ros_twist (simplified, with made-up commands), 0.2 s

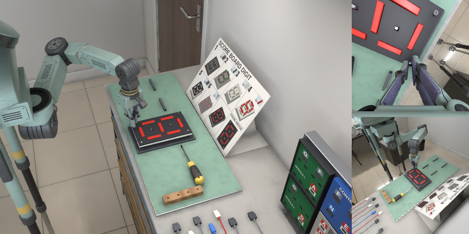R 567 42 66, 0 0 -100, -91 -42 0, 8. Base. Camera 333 -1082 1115, 26 69 -67, 94 -34 0

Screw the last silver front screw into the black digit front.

twist: {linear: {x: 0.015, y: -0.001, z: 0.000}, angular: {x: 0.00, y: 0.00, z: -2.25}}
gripper: {position: 0.000}
cmd_vel: {linear: {x: 0.000, y: 0.000}, angular: {z: 0.00}}
